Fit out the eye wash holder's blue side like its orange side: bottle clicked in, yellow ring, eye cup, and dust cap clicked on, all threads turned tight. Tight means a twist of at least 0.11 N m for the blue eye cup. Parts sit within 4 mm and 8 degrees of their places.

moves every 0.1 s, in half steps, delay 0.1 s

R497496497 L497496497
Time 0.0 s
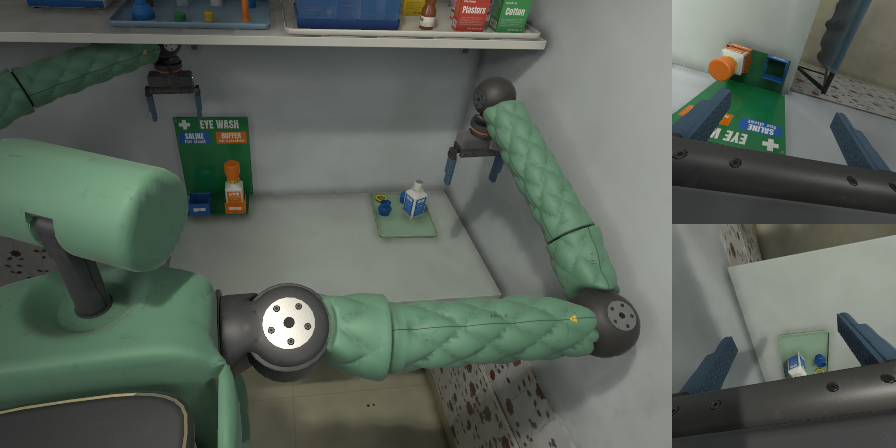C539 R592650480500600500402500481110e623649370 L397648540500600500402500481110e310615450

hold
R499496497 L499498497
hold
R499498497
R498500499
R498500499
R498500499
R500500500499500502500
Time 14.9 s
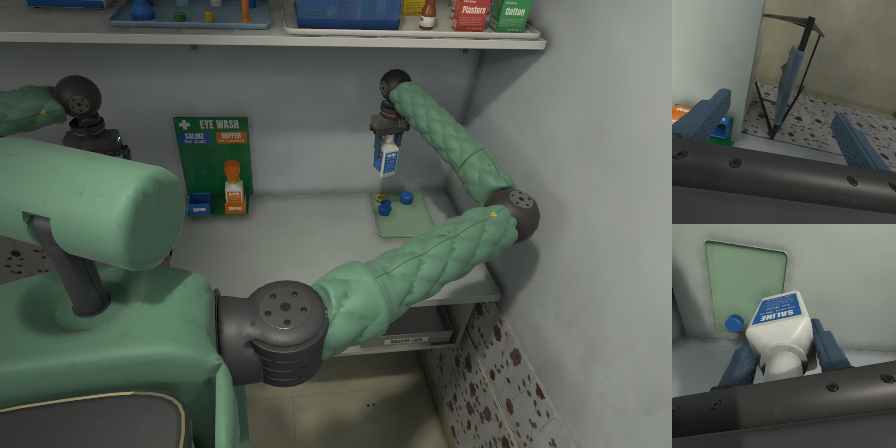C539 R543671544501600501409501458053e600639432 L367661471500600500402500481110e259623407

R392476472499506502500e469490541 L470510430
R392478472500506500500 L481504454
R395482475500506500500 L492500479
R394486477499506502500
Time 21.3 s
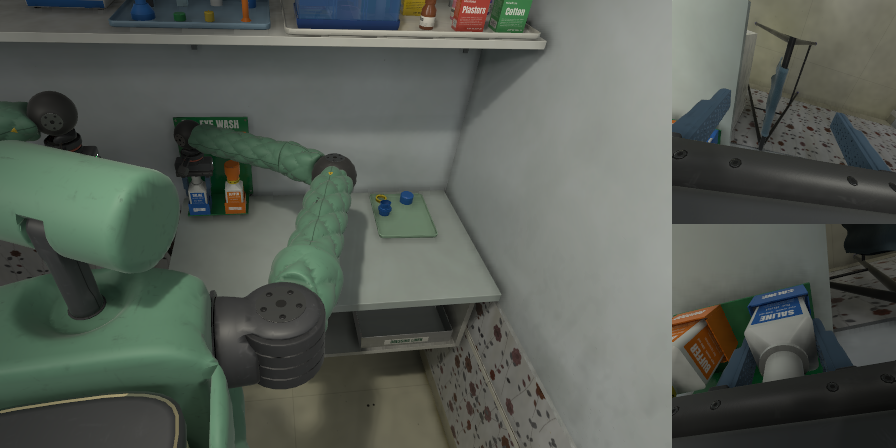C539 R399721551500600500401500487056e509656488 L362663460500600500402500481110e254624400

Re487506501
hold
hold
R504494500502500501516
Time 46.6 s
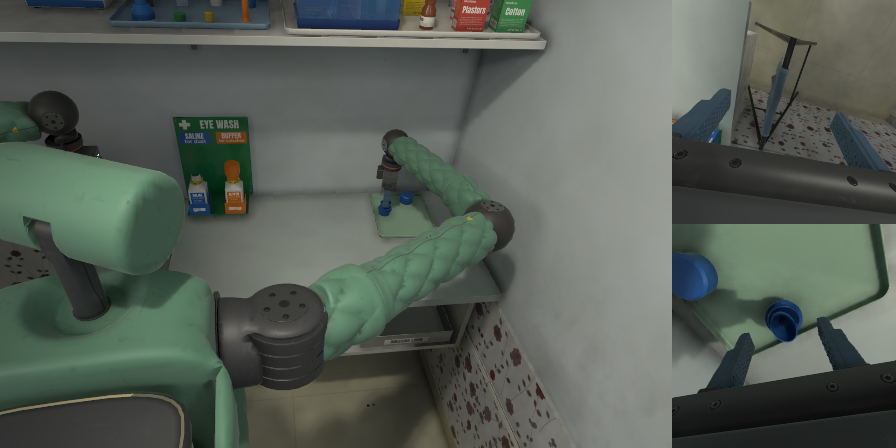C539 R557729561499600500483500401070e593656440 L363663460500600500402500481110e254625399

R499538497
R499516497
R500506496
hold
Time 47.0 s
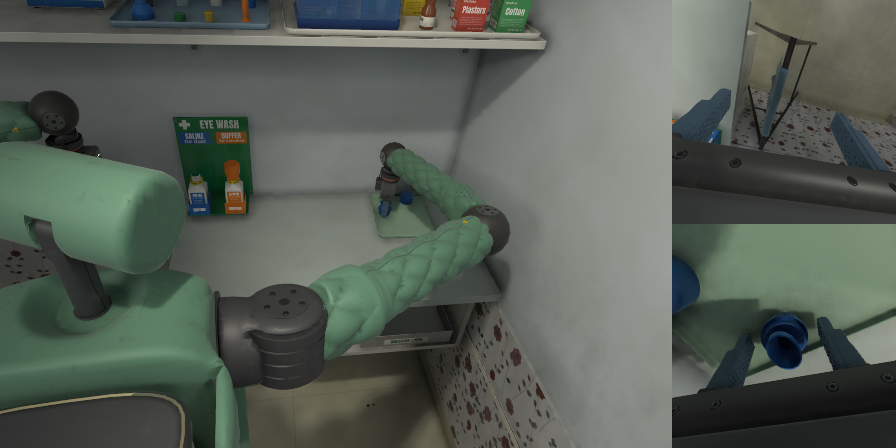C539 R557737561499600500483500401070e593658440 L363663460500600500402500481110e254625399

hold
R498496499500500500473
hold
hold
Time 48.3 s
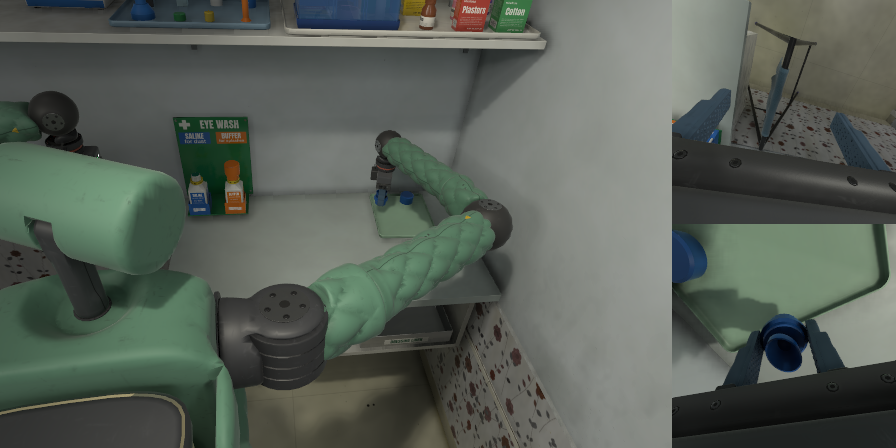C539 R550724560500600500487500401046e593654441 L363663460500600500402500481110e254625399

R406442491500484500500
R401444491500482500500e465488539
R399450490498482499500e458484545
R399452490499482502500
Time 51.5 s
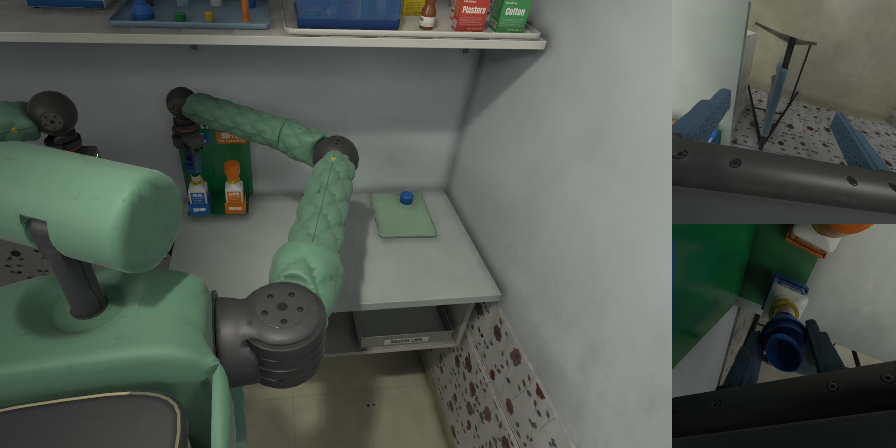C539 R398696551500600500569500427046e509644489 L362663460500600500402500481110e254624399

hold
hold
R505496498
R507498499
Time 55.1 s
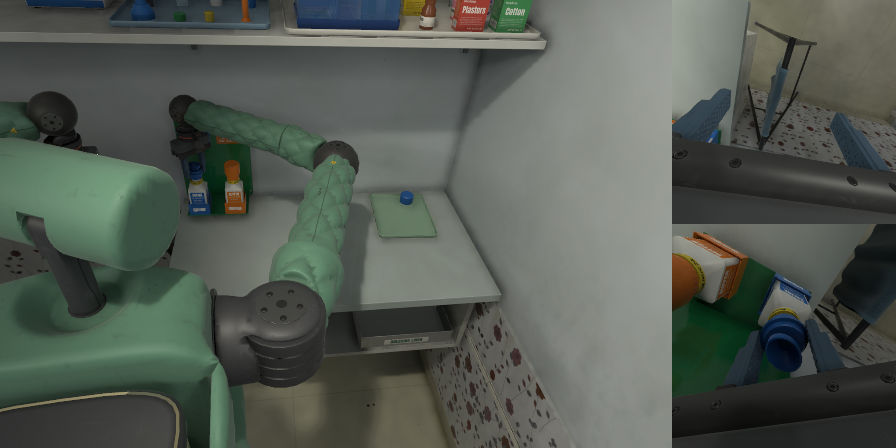C539 R399702551500600500426500433046e510648489 L362663460500600500402500481110e254624399

R503502499500614500500e484510502
R503502499500610500500
R503502497500612500500e483510503
R503502497500604500510
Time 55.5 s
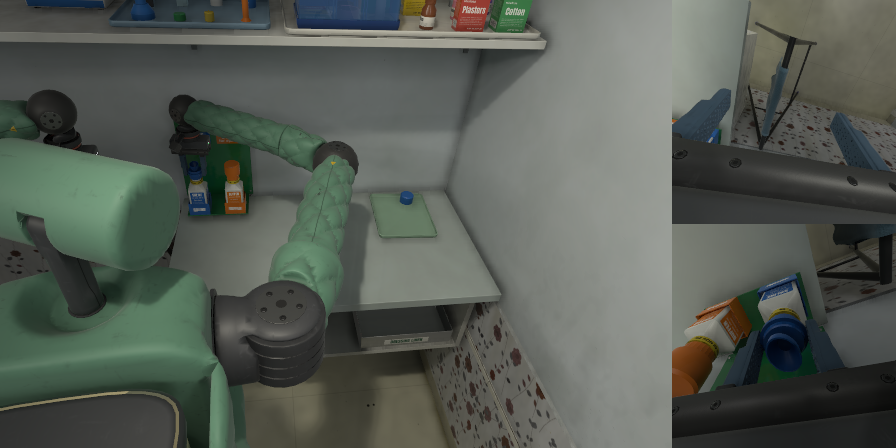C539 R399702551500600500402500519046e510648489 L362663460500600500402500481110e254624399

R503500499500566500508
R503498499500518500500
R503496497500458500500e484500502
R503494497500412500500
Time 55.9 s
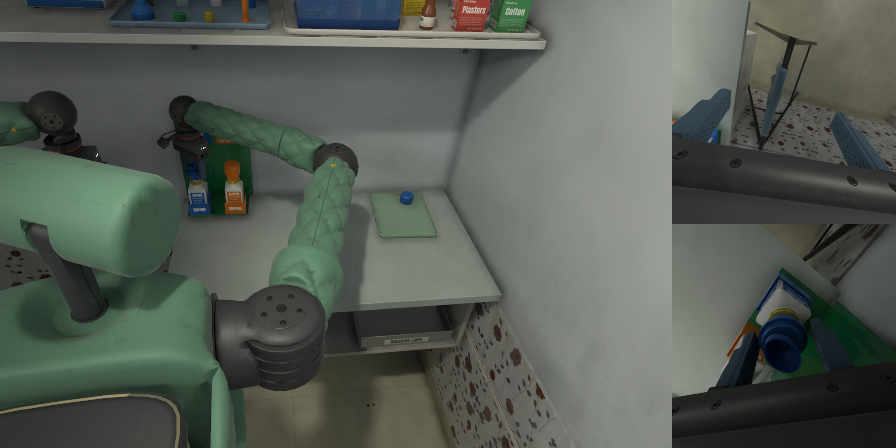C539 R399702552500600500414500550054e510649489 L362663460500600500402500481110e254624399

R502494496502392501500e483502503
R502500496500390500500
R503496499500388500500e484504502
R502492501500388500500
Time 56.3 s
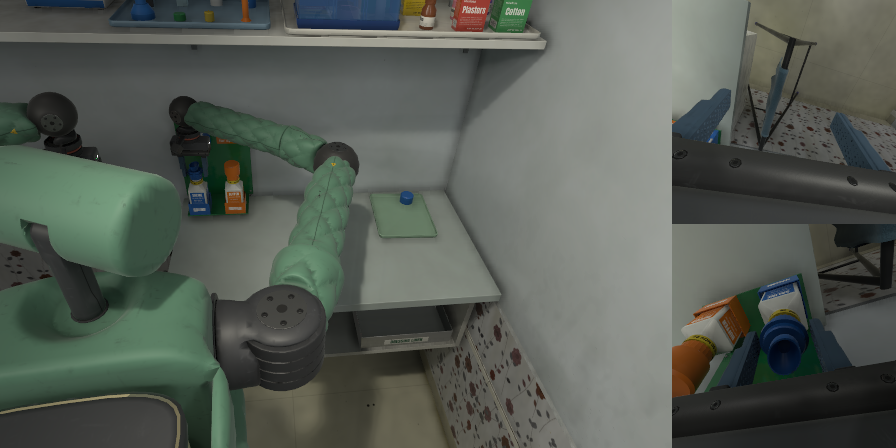C539 R399702551500600500404500474054e510648489 L362663460500600500402500481110e254624399

R503496497500388500500
R502502495500388500500e483508503
R501496498499390502500
R503496499499388502500e484504502
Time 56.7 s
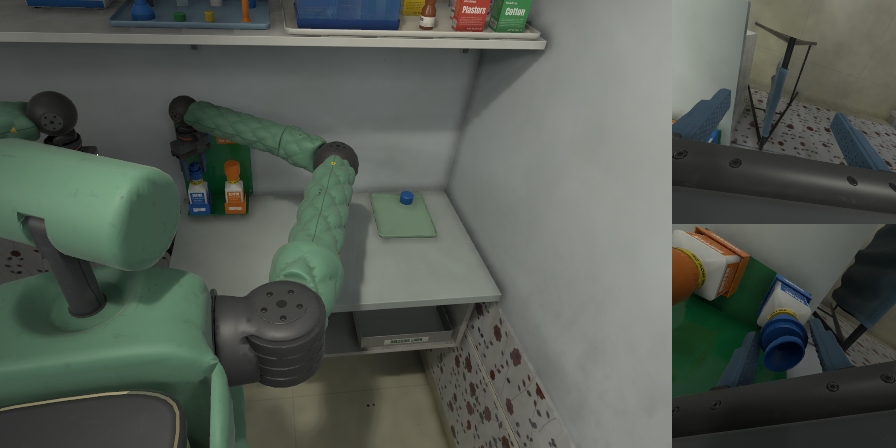C539 R399702551500600500446500416054e510648489 L363663460500600500402500481110e254624399

R503494499502390501500
R503496497502390501500
R502502496500388500500e484510502
R500496500500398500500
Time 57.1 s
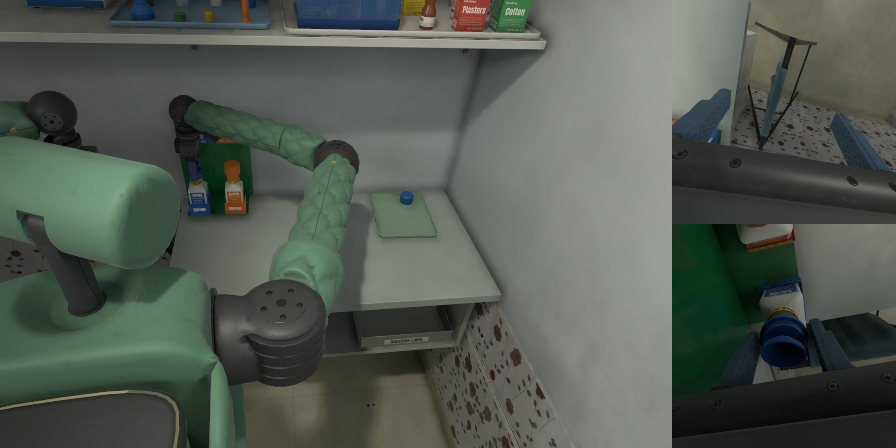C539 R399702551500600500536500407054e510647489 L362663460500600500402500481110e254624399

R503496499500434500500
hold
hold
R502496496500500500500
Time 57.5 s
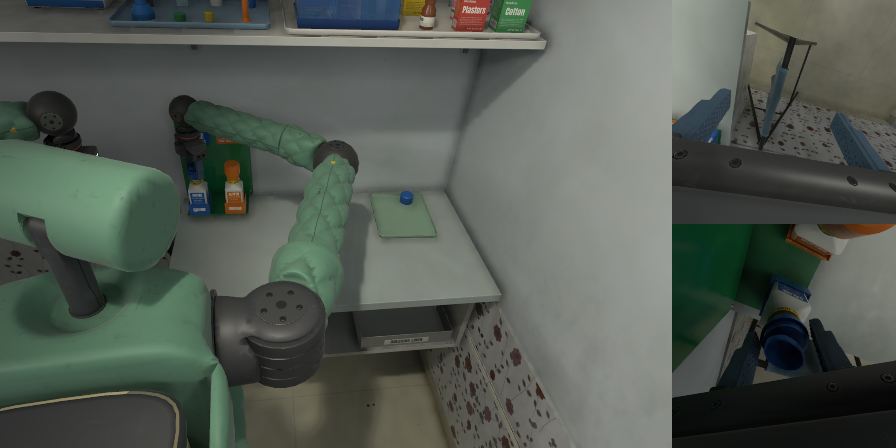C539 R399702551500600500569500428054e510647489 L362663460500600500402500481110e254624399

R501496498500500500489
hold
R503498499
hold
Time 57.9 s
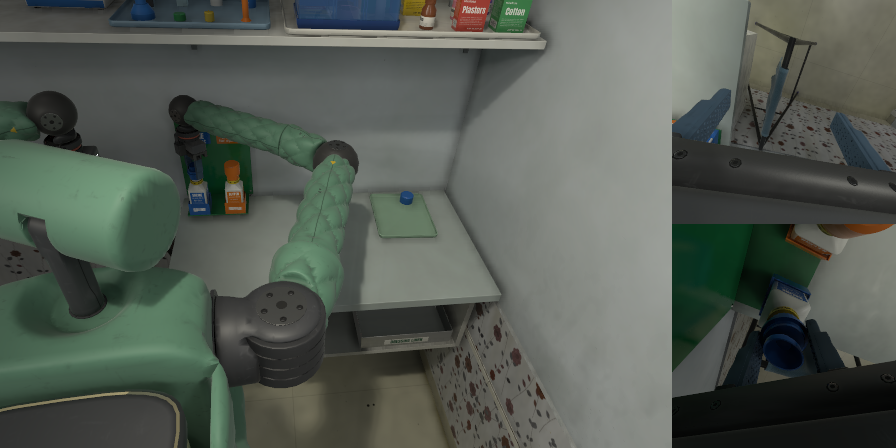C539 R399702551500600500569500428047e510647489 L362663460500600500402500481110e254624399

R503498499500524500500
R503498499500570500495e484506502
R503498499500602500500
R503498497500610500500e483506503
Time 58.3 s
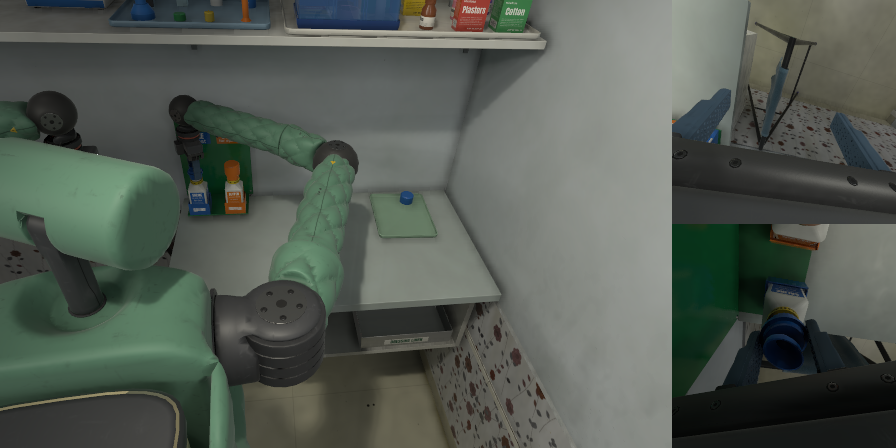C539 R399702552500600499540499408047e510647489 L362663460500600500402500481110e254624399

R503498497502608501500
R503498499500610500500e487510501
R503498499498612499500 Le500502504
R502498496500610500500e484510502
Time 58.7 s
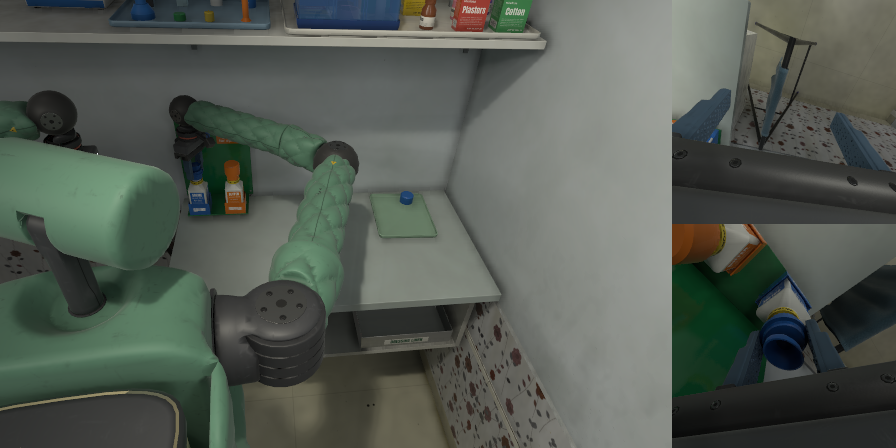C539 R399702552500600500450500413047e510648489 L362663460500600500402500481110e254623399

R502502496501610498500 Le502512505
R503500499500608500500e484508502
R503500499500608500500 Le503514508
R503500499500610500500e484508502
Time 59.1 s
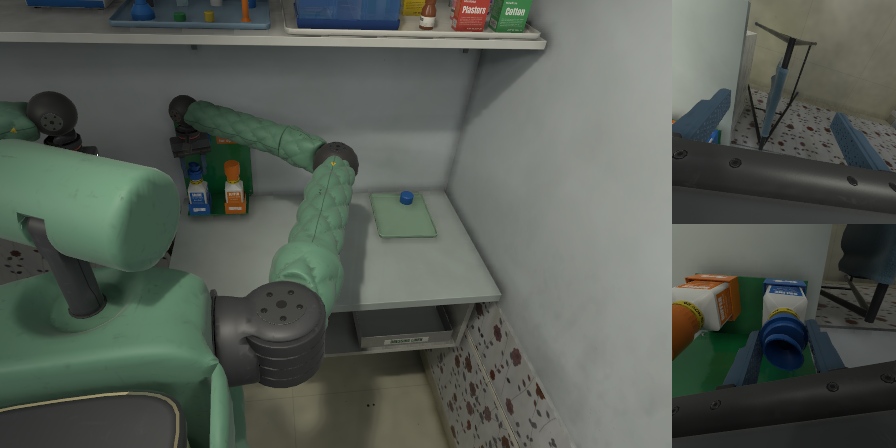C539 R399702552500600500402500478047e510649489 L362663460500600500402500481110e254624399

R503500497500612500500
R503500497500610500500e483506503
R502500496500588500500
R501500498500542500500
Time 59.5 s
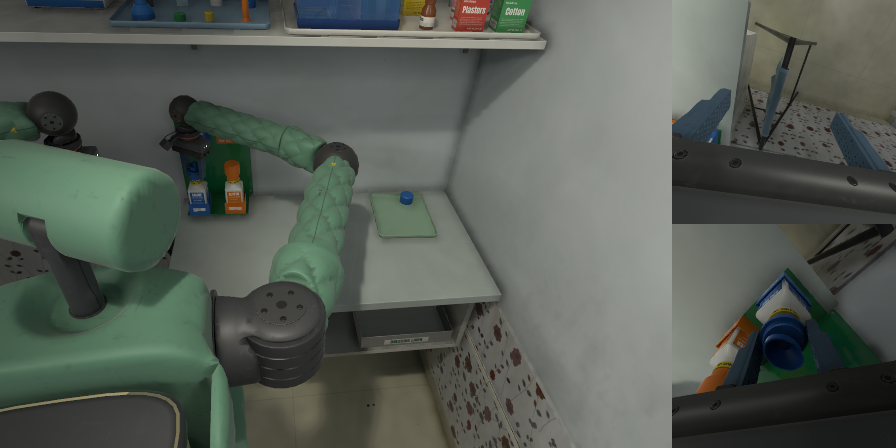C539 R399702551500600500415500552047e510649489 L362663460500600500402500481110e254625399

hold
hold
hold
R503496497500500500500
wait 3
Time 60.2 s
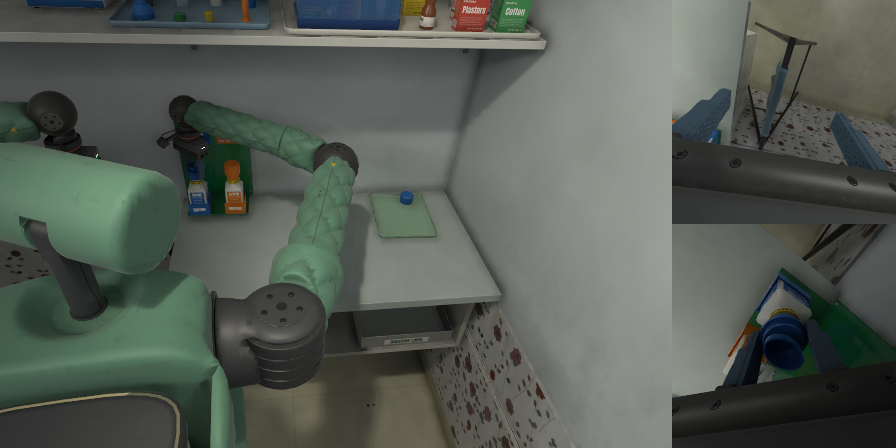C539 R399702551500600500418500557047e510649489 L362663460500600500402500481110e254625399

R503496499500500500510
R503496499500500500508
hold
R502498496
R502498496500484500500
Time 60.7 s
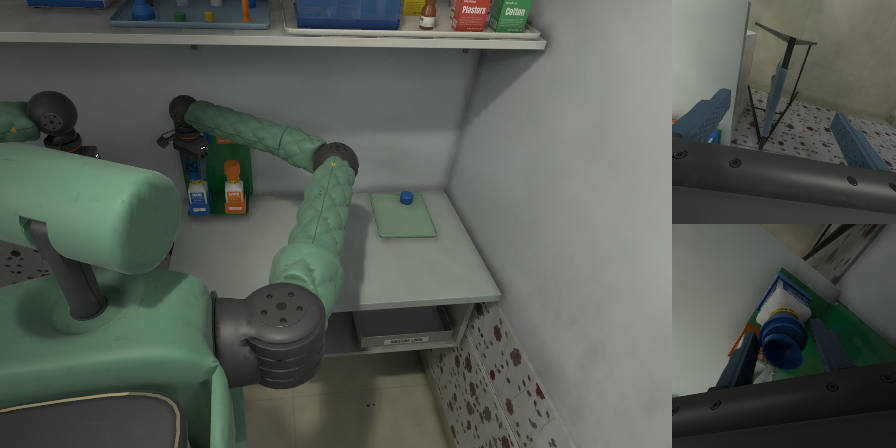C539 R399702552500600500417500557057e510649489 L362663460500600500402500481110e254624399

R501498498500444500500
R503498499500410500500e487506501
R503500497500398500500
R503498499500394500500e487504501
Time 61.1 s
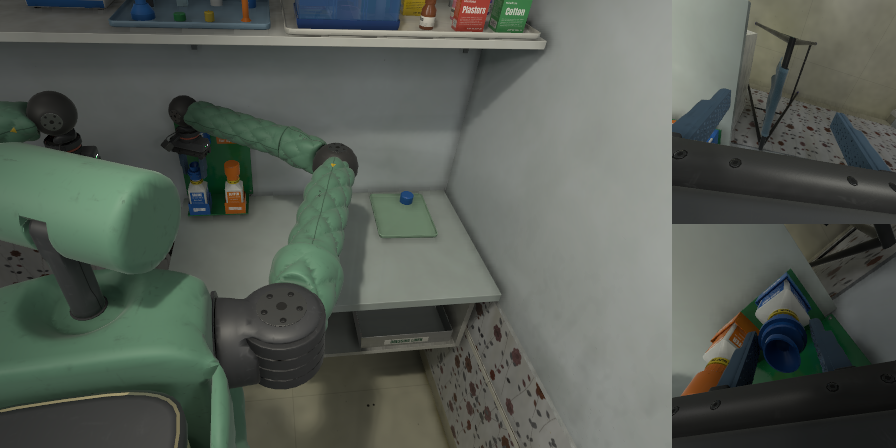C539 R399702551500600500402500522055e510649489 L362663460500600500402500481110e254625399

R501498498500390500500
R501496498499388502500e487506501
R503496497499390502500
R503496497500388500500e487504501
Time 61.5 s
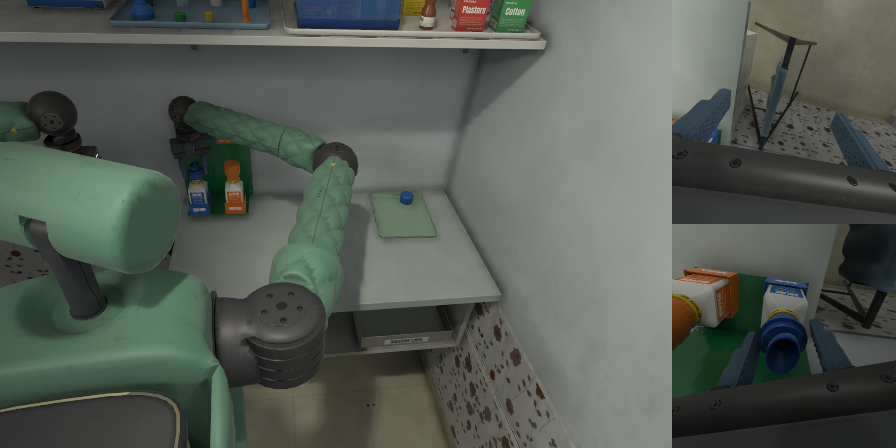C539 R399702551500600500417500444055e510649489 L362663460500600500402500481110e254624399

R503498497500390500500
R503496499502390501500e486500502
R503498499502388501500
R501496498500388500500
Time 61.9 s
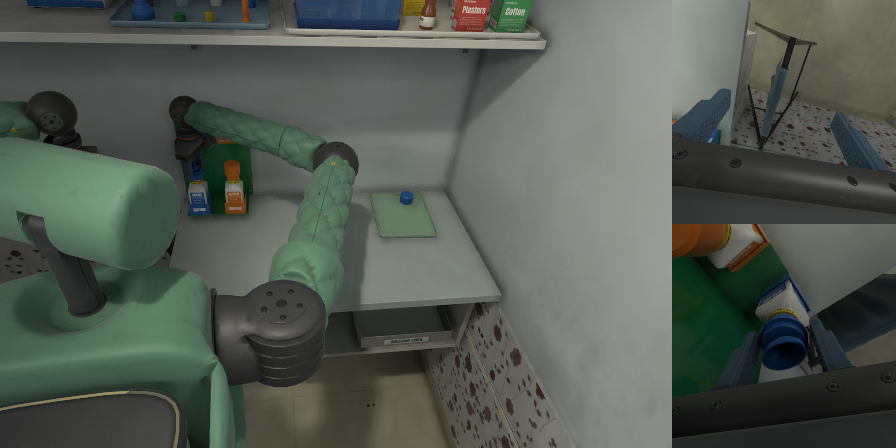C539 R399703551500600500497500400055e510648489 L362663460500600500402500481110e254625399

R501494498500390500500e484504502
R503496497500398500500
R503496497500440500500
R503498499500480500500
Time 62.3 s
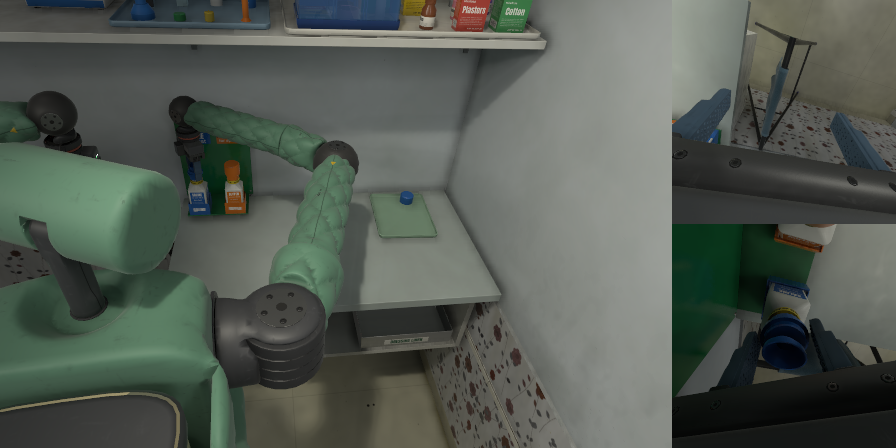C539 R399702551500600500562500422055e510648489 L362663460500600500402500481110e254625399

hold
hold
R502496496500500500489
hold
hold
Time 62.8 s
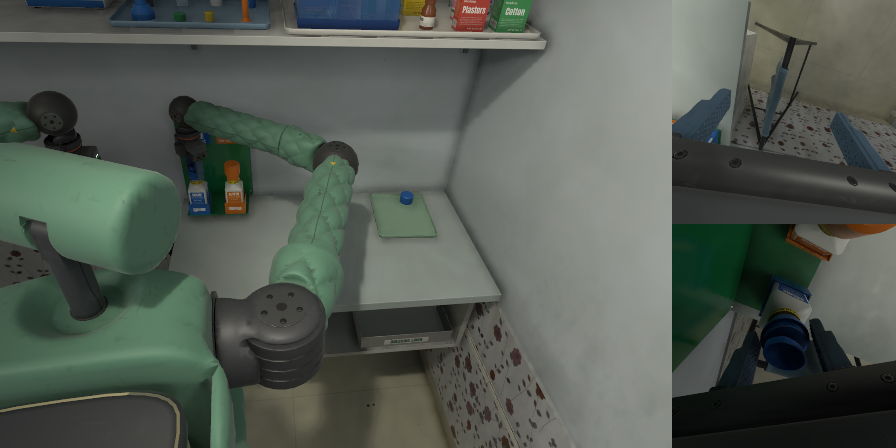C539 R399702551500600500569500428055e510648489 L362663460500600500402500481110e254625399

hold
R503498499500510500500
R503498499500548500500e487508501
R503498499500586500496
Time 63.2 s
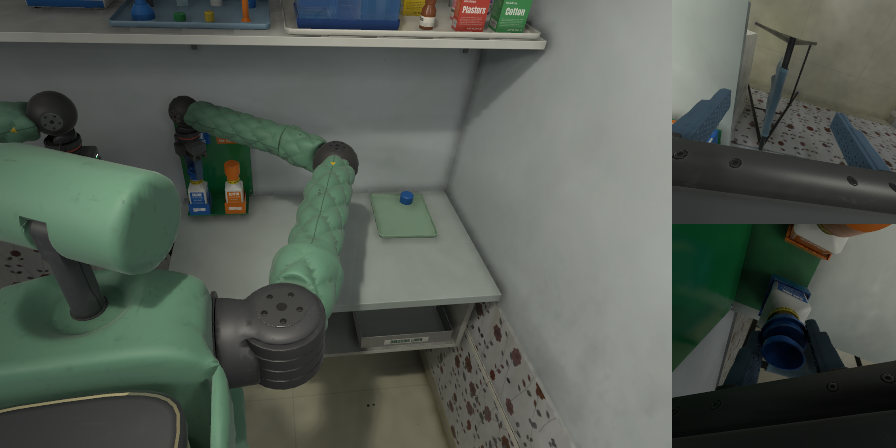C539 R399702551500600500567500426046e510648489 L362663460500600500402500481110e254625399

R503498499500602500500e487508501
R503498499500604500500
R503498499500604500500e486506502
R503498497500602500500
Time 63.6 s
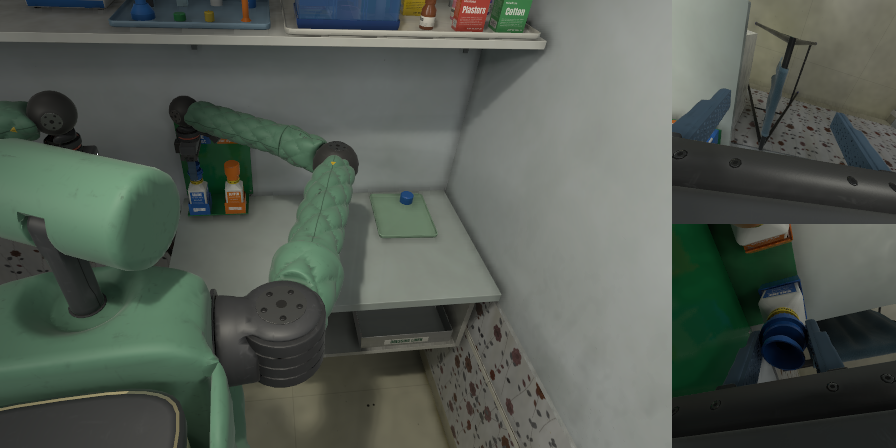C539 R399702552500600500492500400046e510648489 L362663460500600500402500481110e254625399

R503498497500602500500
R503498499500606500500e484508502
R501498498500606500500
R502498496500602500500e487506501
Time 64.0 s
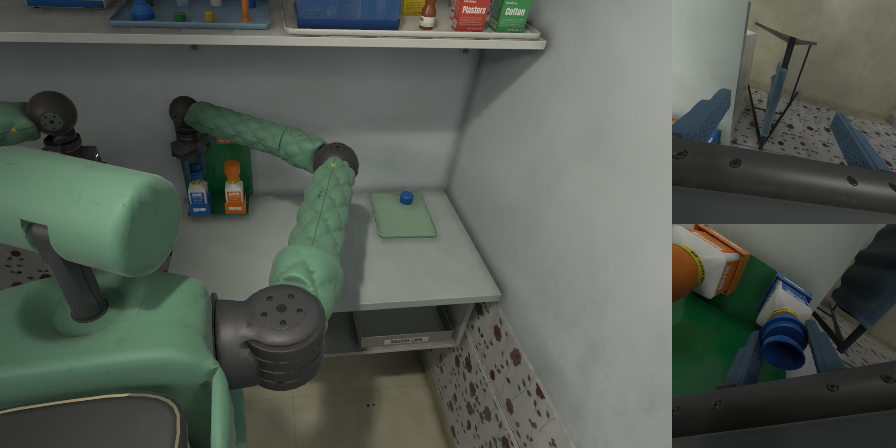C539 R399702552500600500431500428046e510649489 L362663460500600500402500481110e254625399

R502498496500604500500
R503498499500606500500
R503498499500604500500e487510501
R503498497500604500500
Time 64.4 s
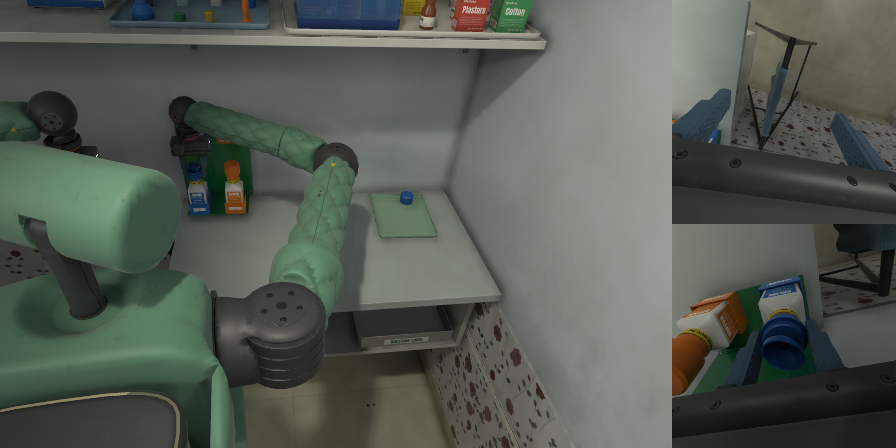C539 R399703552500600500400500506046e510649489 L362663460500600500402500481110e254624399

R502498496500606500500e487508501
R502498496500594500510
R501498498499556502509
R501496498499518502500
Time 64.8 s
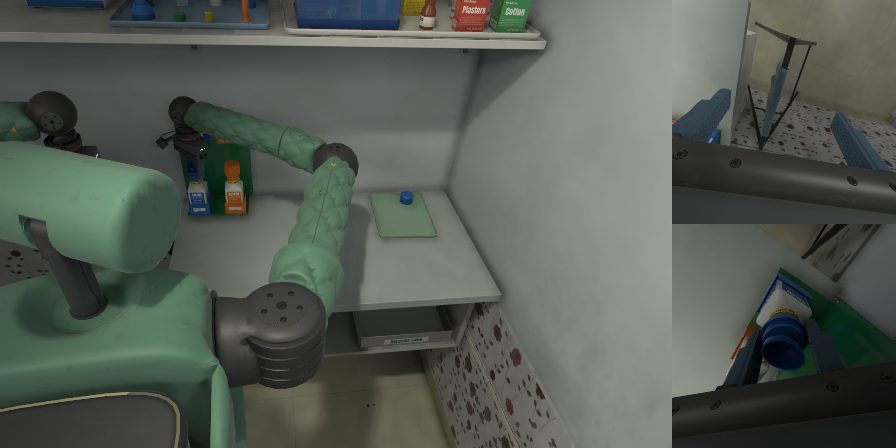C539 R399703551501600500429500570046e510650489 L362663460500600500402500481110e254624399

hold
R503496499500490500500
R503496497500452500500
R503496497500416500500e487504501
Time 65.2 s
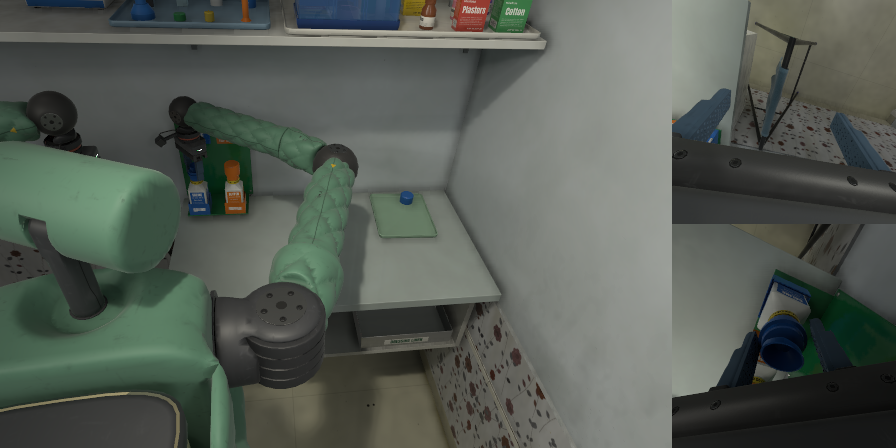C539 R399703551500600500426500567055e510650489 L362663460500600500402500481110e254624399

R503496499500400500500
R503496499500396500500e483500503
R502500496500396500500
R503496499500398500500e484506502
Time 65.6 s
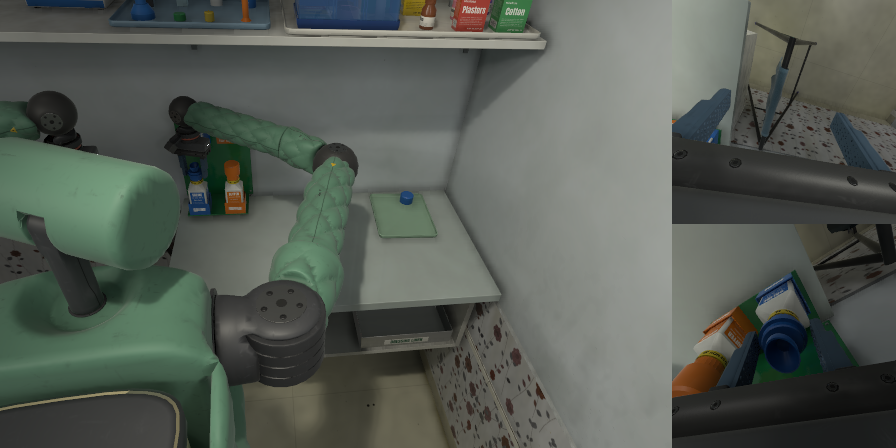C539 R399703551500600500400500507055e510649489 L363663460500600500402500481110e254624399

R503494499499398502500
R503498497499396502500e483502503
R503502497500394500500
R501494498500394500500
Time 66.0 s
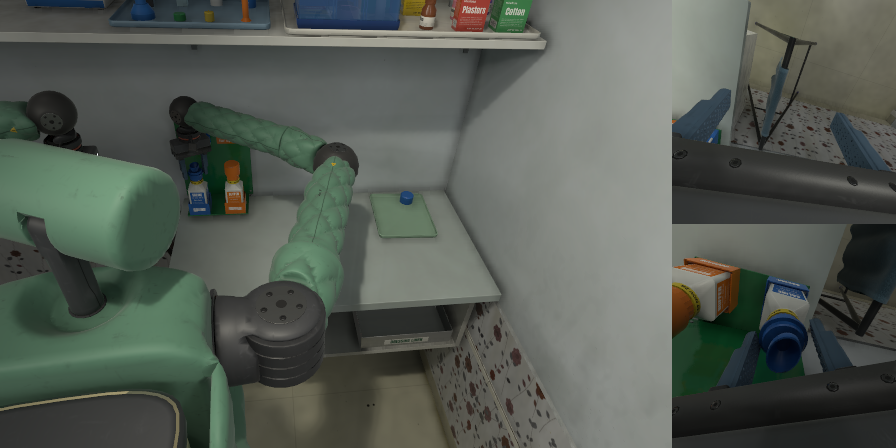C539 R399703551500600500423500436055e510649489 L363663460500600500402500481110e254624399

R501494498500396500500e484500502
R503498499502398501500
R503496499502398501500
R503498497500398500500e484508502
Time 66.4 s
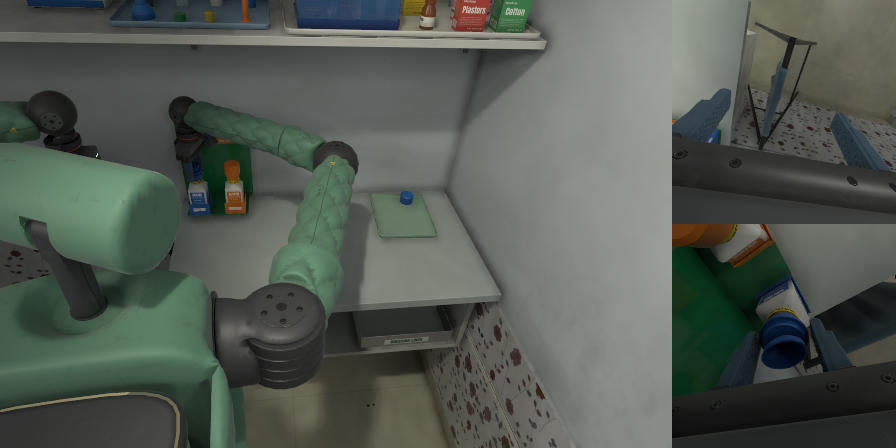C539 R399703552500600500502500400055e510648489 L362663460500600500402500481110e254625399

R503496497500394500500
R503496497500406500500
R502500496500446500500e483506503
R501496498500482500500
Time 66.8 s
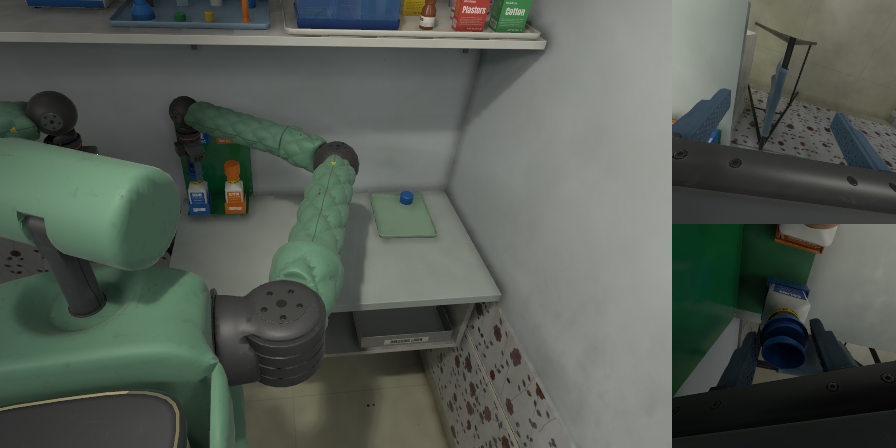C539 R399703551500600500566500425055e510648489 L362663460500600500402500481110e254625399

hold
hold
R503498497500500500488
hold
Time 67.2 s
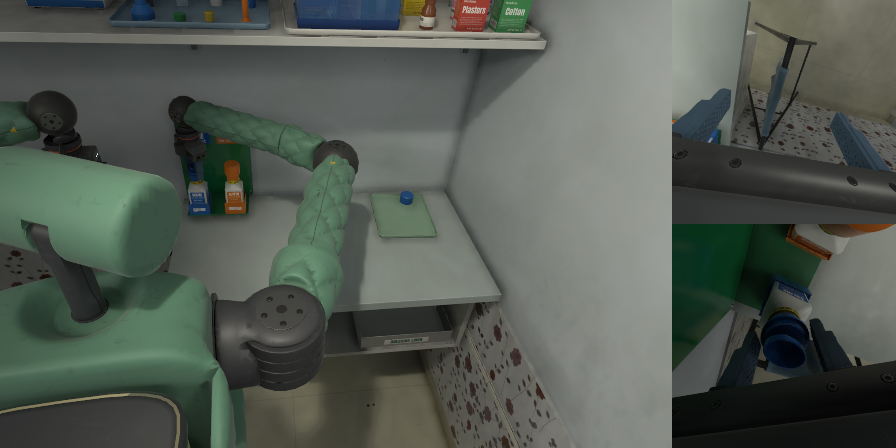C539 R399702551500600500569500428055e510647489 L362663460500600500402500481110e254625399

R503498499
R503498499500500500495
hold
R503498499500528500500
R503498499500570500500
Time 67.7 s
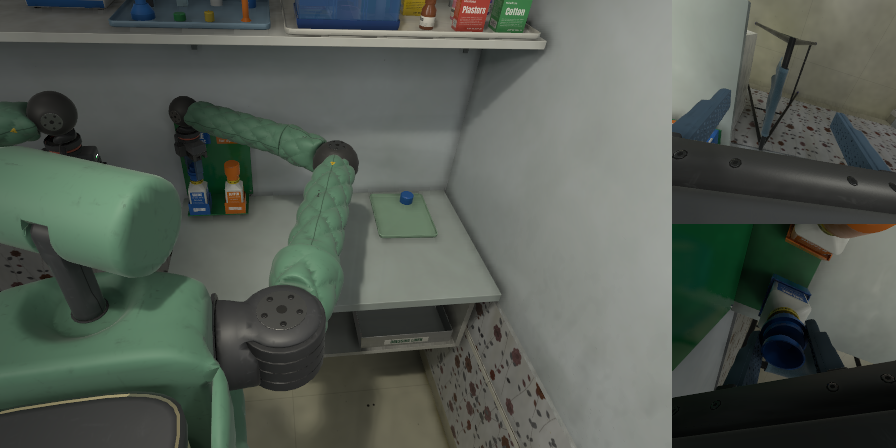C539 R399702551500600500563500422046e510648489 L362663460500600500402500481110e254625399

R503498499500596500500e487510501
R503498499500606500500
R503498499500606500500e484508502
R502498496500604500500
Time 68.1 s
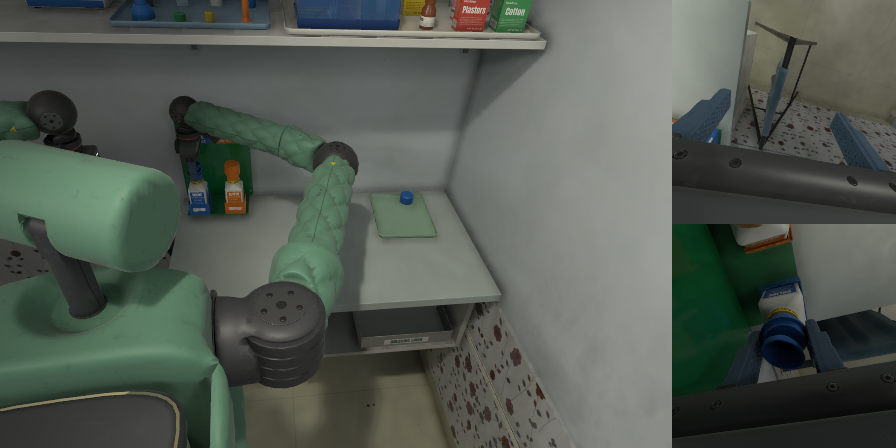C539 R399703552500600500493500400046e510648489 L362663460500600500402500481110e254624399

R502498496500606500500e486506502
R503498497500604500500
R503498499500604500500
R503498499500606500500e487508501
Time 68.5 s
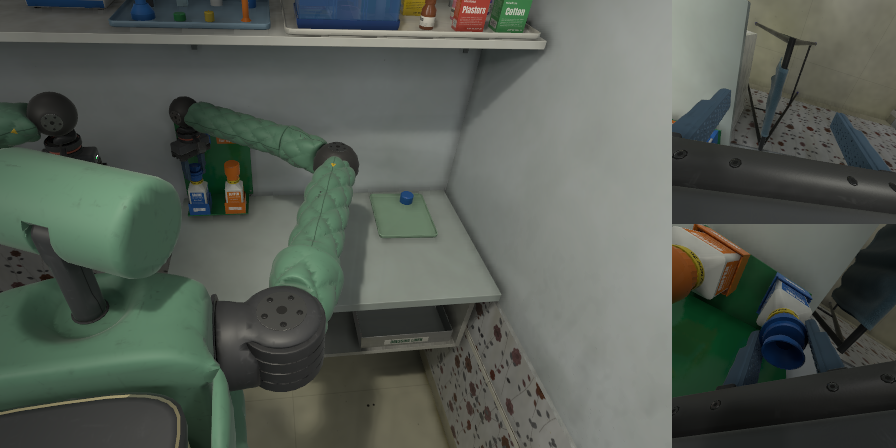C539 R399703551500600500431500428046e510649489 L362663460500600500402500481110e254626399

R502498496500606500500
R502498496500606500500e484508502
R502498496500606500500
R503498499500606500500e484512502
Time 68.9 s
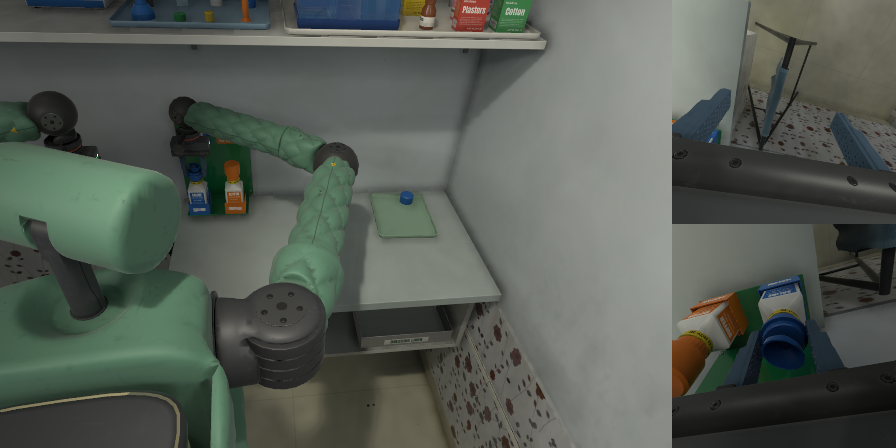C539 R399703551500600500400500499046e510649489 L363663460500600500402500481110e254624399

R503498499500604500500
R502498496500606500500e484512502
R502498496500606500500e487506501
R501498498499604502500
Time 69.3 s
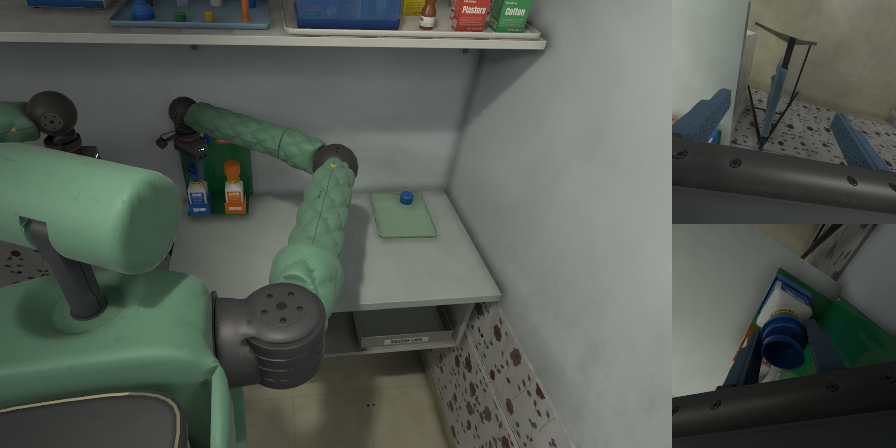C539 R399703551501600500429500571046e510650489 L362663460500600500402500481110e254625399

R501498498499598502500
R501498498500588500500e484508502
R501498498500574500500
R501498498500560500500
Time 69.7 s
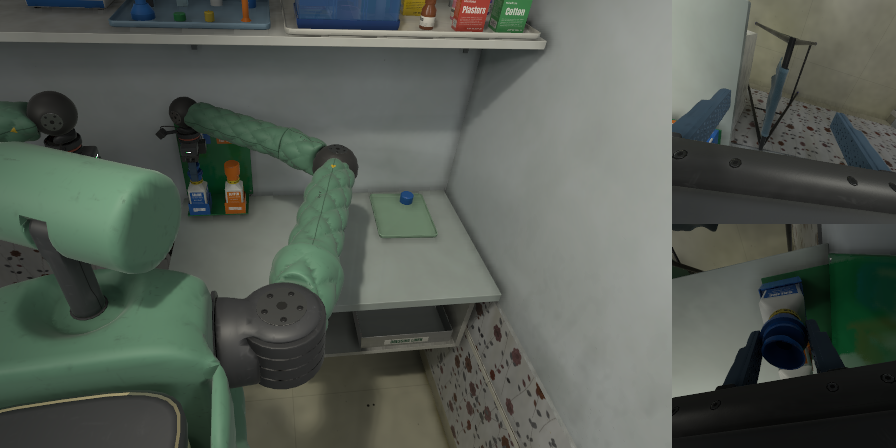C539 R399703551500600500495500600048e509650489 L362663460500600500402500481110e254625399

R503498499500542500500
hold
R503498497500508500493
hold
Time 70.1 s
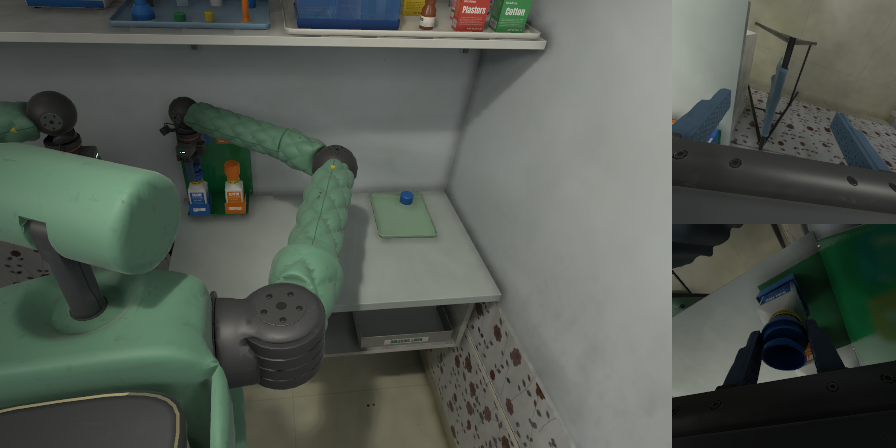C539 R399703551501600500513500599046e509651489 L362663460500600500402500481110e254625399

hold
hold
hold
R503498499500504500517
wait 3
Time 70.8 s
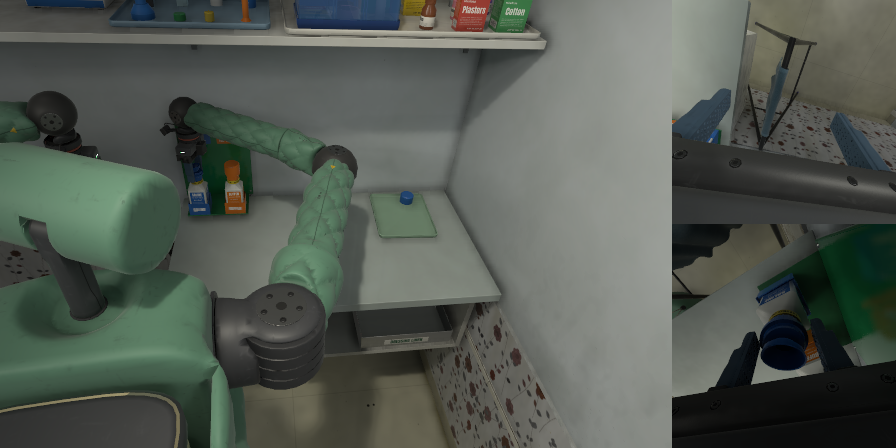C539 R399703551501600500514500599063e509651489 L362663460500600500402500481110e254625399

hold
hold
R503480497
R503460497e487484501
R509436500502496501500e488472503
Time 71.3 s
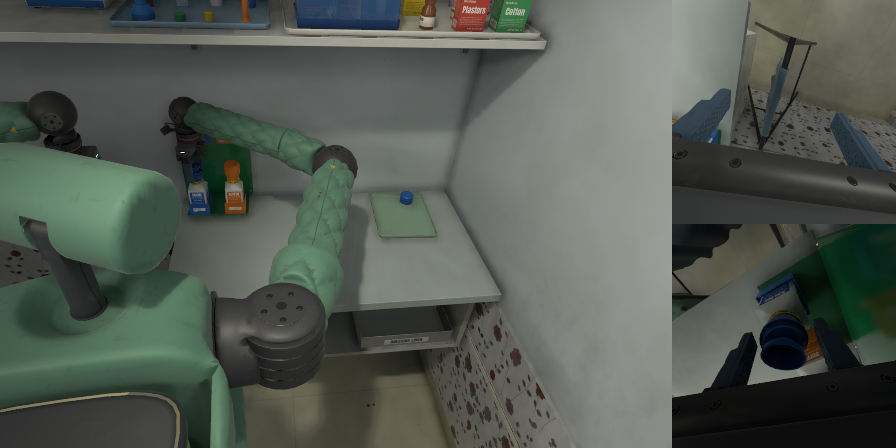C539 R399702551501600499515500599063e509650489 L362663460500600500402500481110e254625399

R520424500502492501500e497466503
R546436501499488502500
R570442505499484502500
R593468507500478500500
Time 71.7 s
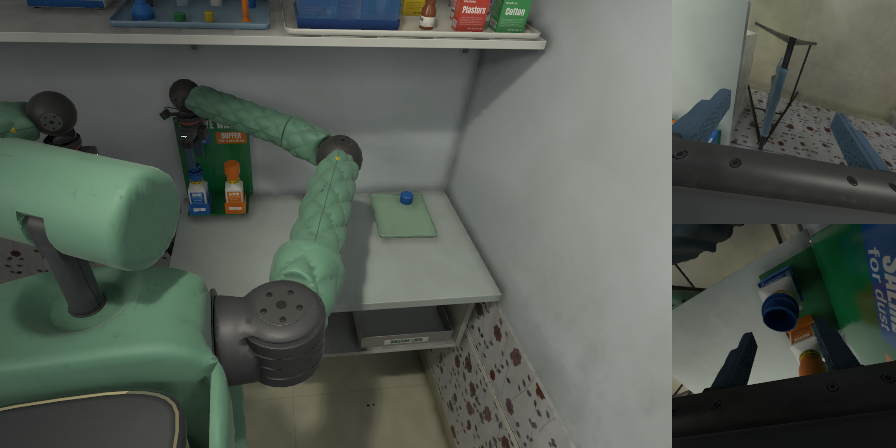C539 R405687552500600500508500600063e517642487 L362663460500600500402500481110e254624399

R603482511500474500500e564500485
R607494510498472499500e562502484
R607500510498470499500e564508480
R605504510500470500500e562514479
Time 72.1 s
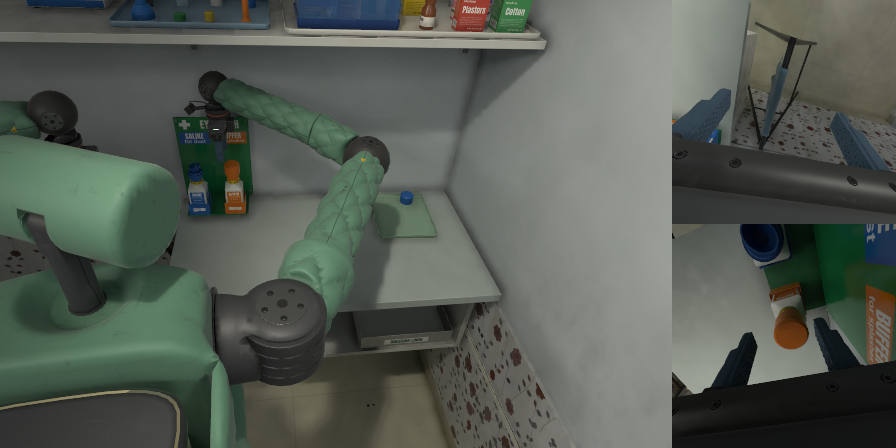C539 R427684554500600500488500599063e534642482 L363663460500600500402500481110e254624399

R605506510500470500503e561512477
R605510510500470500500e559514476
R607514510500470500500e557516475
R604512511500472500500e550512476
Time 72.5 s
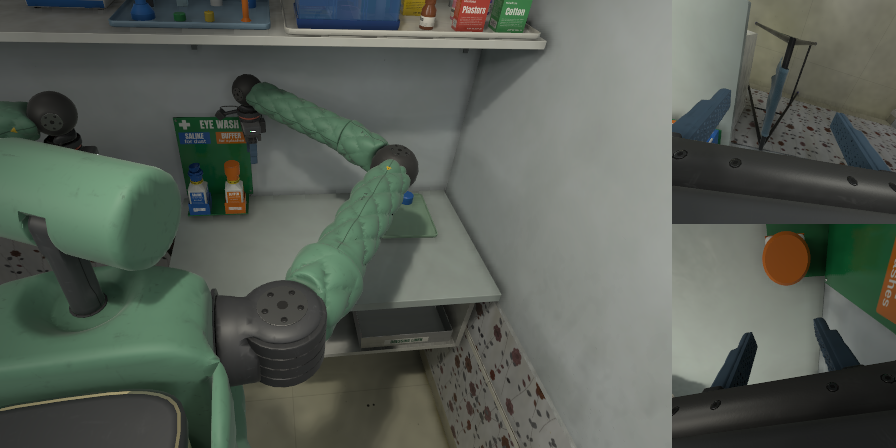C539 R448686556500600500468500595066e547643477 L363663460500600500402500481110e254624399

R606516512500472500500e548512475
R604516513500470500500e544510476
R602516512500470500503
R603518511501472498500
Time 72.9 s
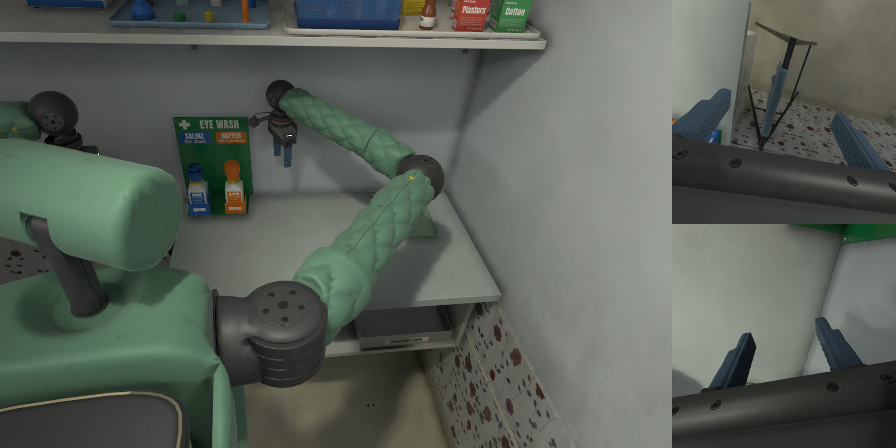C539 R473690559500600500445500584069e564645468 L363663460500600500402500481110e254624399

R604518511501472498500
R600518512500470500500e532508477
R604522513500470500500
R601520514500470500500
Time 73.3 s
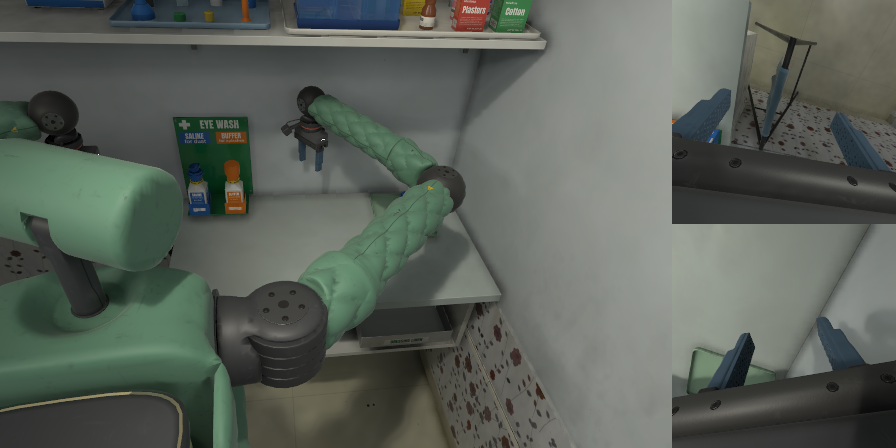C539 R496695562500600500428500570069e574647460 L363663460500600500402500481110e254624399

R601522514500470500500
R601522514500470500500e517508486
R599522513501470498500e515506487
R596522514501472498500e512508488
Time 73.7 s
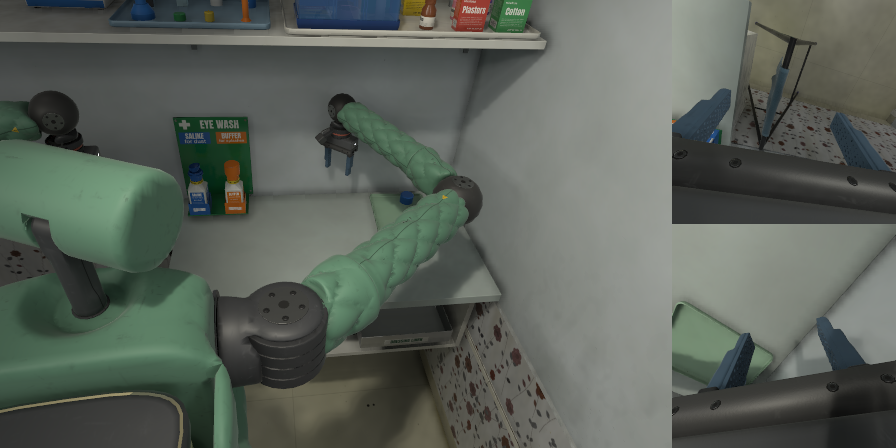C539 R519701566500600499414500552069e581648453 L363663460500600500402500481110e254624399

R600524516500472500500e509510491
R597522517500470500500
R599522518503470499500
R597528517503472499500
